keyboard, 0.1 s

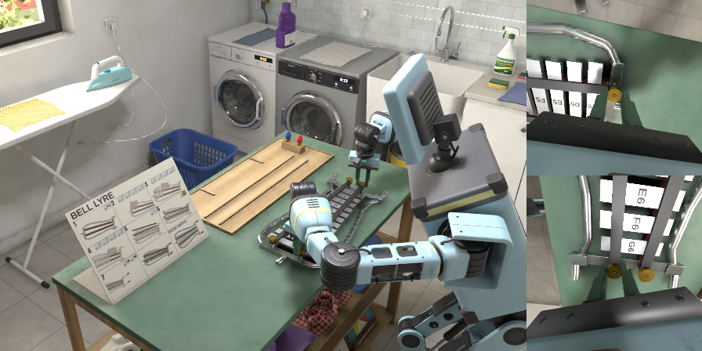R 377 1081 1751, 1 100 -1, -96 1 28, 23. L 118 1080 1352, -1 100 0, -64 0 -77, 23. Base. Camera 1145, 0 51 86, 100 0 0

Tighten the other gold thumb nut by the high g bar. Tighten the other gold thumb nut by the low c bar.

R> x10 L> x9
